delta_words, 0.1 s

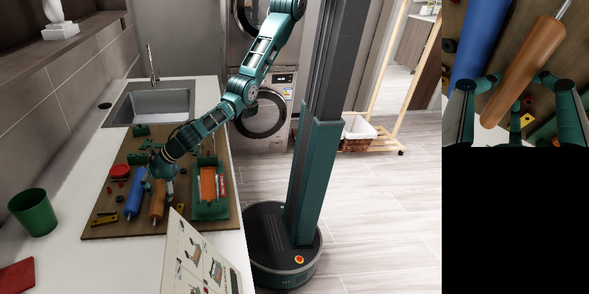R -214 638 672, -18 98 -1, 98 18 7, 57, tips 0 -35 153, 33 19 153, -33 19 153. Base. Camera 672, -1 56 83, 100 2 0

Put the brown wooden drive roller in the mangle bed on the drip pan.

R up 8 tipaway 0 close 15t500520493i491495498m508495498 B500500500
